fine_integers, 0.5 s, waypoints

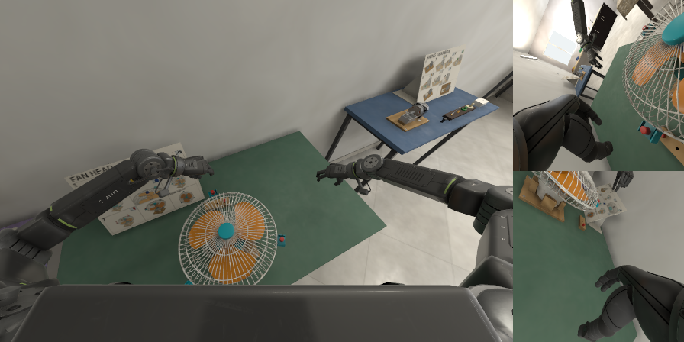R 520 -307 163, 19 -4 -98, 35 94 3, 61, tips 13 3 105, 20 76 106, 6 76 105, -8 34 55, -18 33 50. L 477 188 272, 34 -2 -94, -24 96 -11, 18, tips 12 -18 104, 13 -60 105, 5 -37 62, -8 -34 54, -18 -33 48. Base. Head 0 54. Camera 127 -1 788, 58 0 -81, 0 -100 0
52020,-30660,16340,5293,29030,-63,6099,1272,253,10454,2019,7587,10552,578,7637,10499,-817,3422,5543,-1828,3305,4964,47666,18761,27152,-3704,27710,-899,1795,1237,-1796,10417,1313,-6048,10517,511,-3652,6185,-841,-3413,5438,-1844,-3286,4778,0,0,0,13,9486

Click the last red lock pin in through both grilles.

53250,-30999,15190,2657,27431,-597,6121,1272,281,10456,2017,7605,10550,575,7621,10498,-818,3422,5549,-1799,3308,4956,47671,18788,27143,-3704,27712,-906,1789,1221,-1796,10417,1309,-6030,10513,493,-3695,6157,-845,-3397,5491,-1790,-3282,5051,2,2,-3,42,9501
